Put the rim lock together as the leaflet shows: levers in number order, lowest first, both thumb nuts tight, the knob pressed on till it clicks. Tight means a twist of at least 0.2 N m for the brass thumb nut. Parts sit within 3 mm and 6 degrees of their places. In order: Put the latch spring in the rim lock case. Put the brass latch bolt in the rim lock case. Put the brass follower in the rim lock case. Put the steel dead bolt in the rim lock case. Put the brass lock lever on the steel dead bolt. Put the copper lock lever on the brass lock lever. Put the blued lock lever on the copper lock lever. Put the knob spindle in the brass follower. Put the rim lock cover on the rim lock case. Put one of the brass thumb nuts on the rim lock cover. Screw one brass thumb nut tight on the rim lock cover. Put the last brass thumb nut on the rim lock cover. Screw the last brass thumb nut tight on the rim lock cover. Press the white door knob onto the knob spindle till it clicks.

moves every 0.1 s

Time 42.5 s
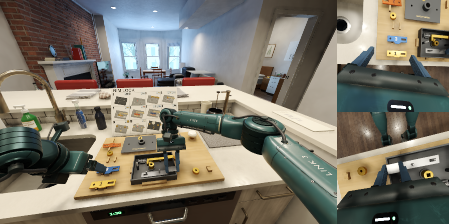C524 R499607333506587451401499486031e557551317 L432587320503585552600499495098e373577258

R500501500500500500508
hold
R500500500
R500498500 L501501500500499500500
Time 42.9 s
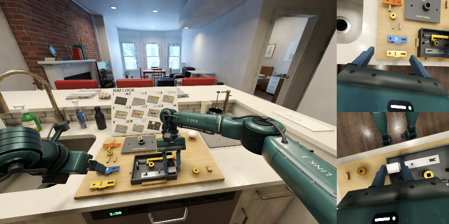C524 R499607333506587451401499486039e557551317 L432587320503585552600499495098e373577258

R500489500 L506508501500496500500e503500505
R500478501500501500500 L511515502499493501500e505499511
R502474504499506500500 L514519502499491501500e508500515
R505475508499511501500 L514519502499491501500e509501515
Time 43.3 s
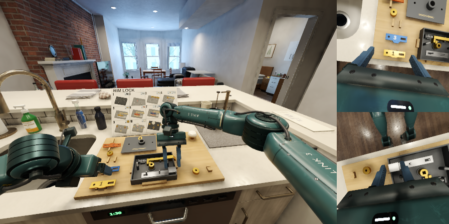C524 R500599334504587450400499490039e558547317 L436593320497586551600500505098e376577263

R507482511499515502500 L509515501499494500500e507502509
R507489513498518502500 L504511500499497500500e502503502
R507495513498518501500 L501508500
R507497513499518501500 L501505500
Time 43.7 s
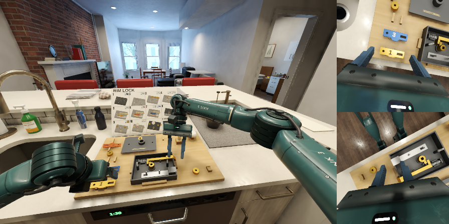C524 R503594339490585449401497515039e564546316 L439598320494586550599501511098e378578265

R507497513499518502500
R507496514498518502500 L500500500
R507497515498518502500
R508497515499518502500
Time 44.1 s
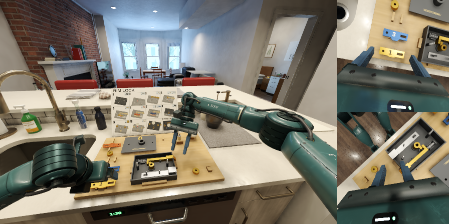C524 R505592344476584451408496539039e570547315 L439599320494586550599501511098e378579265

R508497514499518502500
R508496514499518501500
R507496515498518501500
R507496515499518502500e514496495
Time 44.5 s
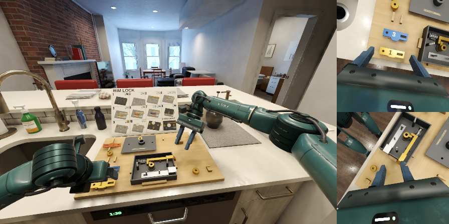C524 R509591352460582459424495565039e576547313 L439599320494586550599501511098e378578265

R508497515499518502500
R508496515499518502500
R508496516499518502500
R509497516498518502500
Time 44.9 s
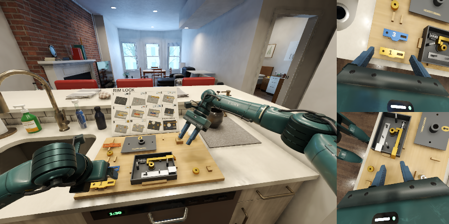C524 R513589358448580471445495583039e582546311 L439599320494586550599501511098e378578265

R508497515498518502500
R508497515499518501500
R509496516499518501500
R509496516499519502500
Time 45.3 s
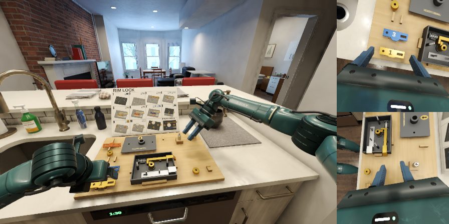C524 R516587365440578484470496595039e587546309 L439599320494586550599501511098e378578265

R509497516499519502500
R510497516499518501500
R510496516499518501500
R510496516499518502500
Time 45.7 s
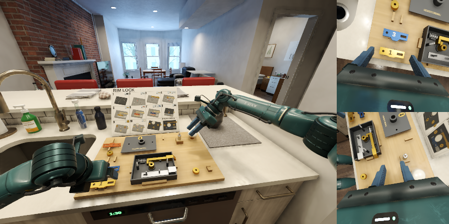C524 R520586371436577499495497600039e592546306 L439599320494586550599501511098e378578265

R509496516499517502500
R509497515499516502500
R507498512499513501500
R505499508499509501500
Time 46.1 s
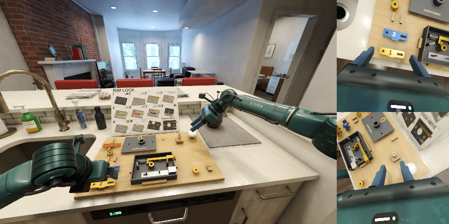C524 R524584379436575515522500598039e595545304 L439599320494586550599501511098e378578265

R503499504499505500500
hold
hold
hold
hold
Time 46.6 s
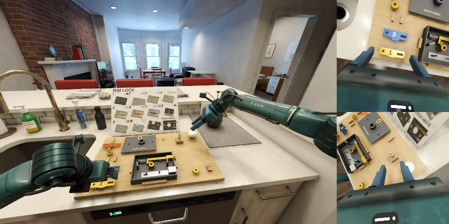C524 R525584380436575517526501597039e595545304 L439599320494586550599501511098e378578265

L500509504
L499518508500500499500
L499519508
L499515504
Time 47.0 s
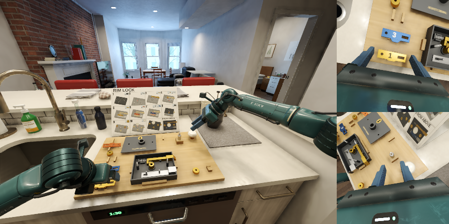C524 R525584380436575517526501597039e595545304 L439605323495587550599500511098e378581263

L500509502
hold
hold
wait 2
L500500500500500500460
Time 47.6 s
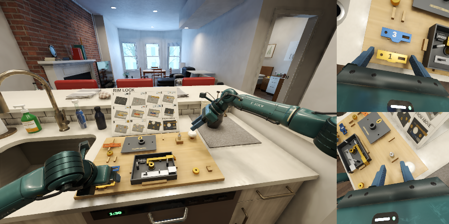C524 R525584380436575517526501597039e595545304 L439607323495587550599500511098e378581263

L500500500500500500460
L500500500500500500460
L500500500500500500460
L500500500500500500490
L500500500500500500490
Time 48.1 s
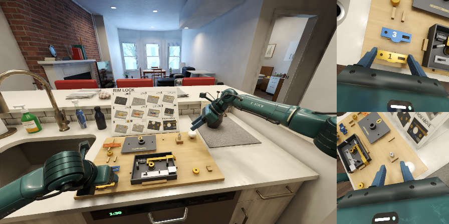C524 R525584380436575517526501597039e595545304 L439607323495586550599500511083e378581263

L500498500500500500490
L501489500
L505479501
L519477504e512489525
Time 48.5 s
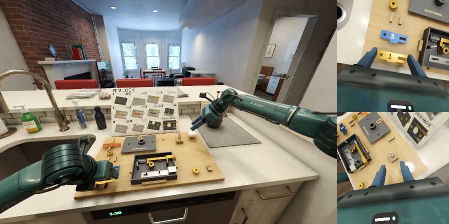C524 R525584380436575517526501597039e595545304 L441601324495586550599500511083e379580265

L534481508e519482537
L544487511e526475543
L549492512e532472543
L551494512e536469540
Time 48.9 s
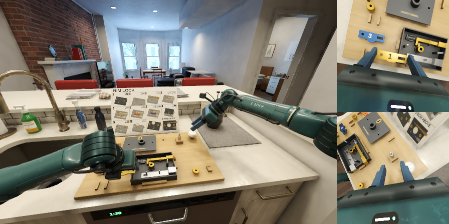C524 R525585380436575517526501597039e595545304 L460596328494586550599501511083e390570283

L550494512e538475534
L549494511e540478529
L546497510e538482523
L533505508e528492514
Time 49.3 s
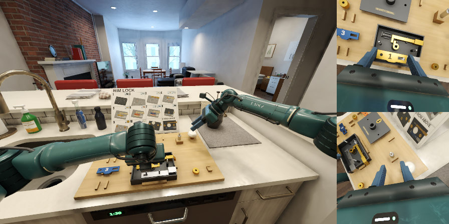C524 R525585380436575517526501597039e595545304 L480595333494586550599501511083e408560296

L519513505
L508514502
L503511500
L501507500
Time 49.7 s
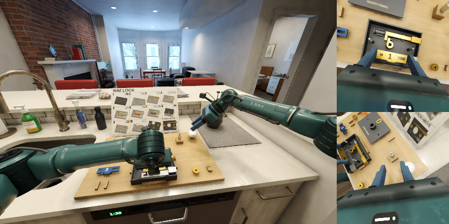C524 R525585380436575517526501597039e595545304 L484600334494586550599501511083e412562297

L500504500
hold
hold
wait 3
L498504501
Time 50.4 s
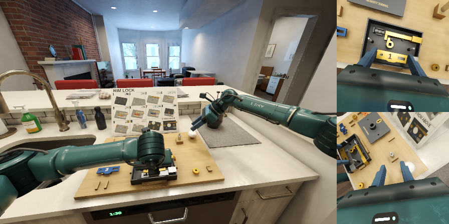C524 R525585380436575517526501597039e595545304 L484601334494586550599501511083e412563297

L497508501
L498510500
L499510500
L499510500
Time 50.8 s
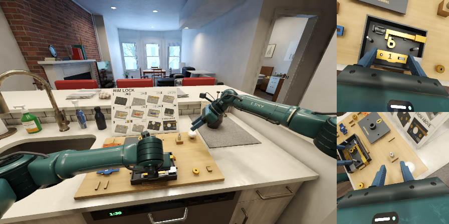C524 R525585380436575517526501597039e595545304 L483605334494586550599500510083e411565297

L499509500
L499505500
hold
hold
L499500500500500500510
